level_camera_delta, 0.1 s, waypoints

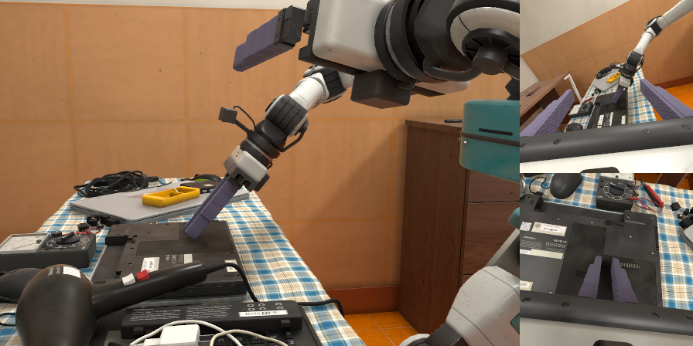R -117 244 846, -63 77 -10, -16 0 99, 20. L 47 -16 521, -37 12 92, 91 22 34, 128. Camera 293, 0 17 99, 100 0 0

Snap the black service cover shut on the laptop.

R522446521499500499540 L501499500500500500500
